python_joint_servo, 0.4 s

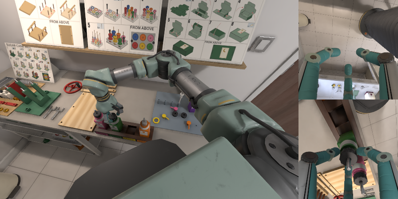R joints 84 12 -94 96 -128 102 142, 461 12 180, 0 0 -100, -1 100 0, 42, tips 0 -29 146, 25 15 146, -25 15 146. L joints 14 130 14 102 -93 134 -117, 269 425 584, 0 0 -100, 5 -100 0, 40, tips 0 28 146, 24 -14 146, -24 -14 146. Torso joints 458. Head -25 50. Camera 95 -31 690, 58 -28 -77, -43 -90 0
right.servo_j([1.472, 0.208, -1.649, 1.675, -2.235, 1.788, 2.476])
right.gripper.move(0.042)
right.move_thumb(0.000, -0.029, 0.146)
right.move_index(0.025, 0.015, 0.146)
right.move_middle(-0.025, 0.015, 0.146)
left.servo_j([0.241, 2.277, 0.249, 1.787, -1.620, 2.335, -2.050])
left.gripper.move(0.040)
left.move_thumb(0.000, 0.028, 0.146)
left.move_index(0.024, -0.014, 0.146)
left.move_middle(-0.024, -0.014, 0.146)
torso.move(0.458)
head.move(-0.443, 0.873)

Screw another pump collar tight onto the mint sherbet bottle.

right.servo_j([1.564, 0.196, -1.773, 1.678, -2.091, 1.630, 1.572])
right.gripper.move(0.047)
right.move_thumb(0.000, -0.031, 0.146)
right.move_index(0.027, 0.016, 0.146)
right.move_middle(-0.028, 0.016, 0.146)
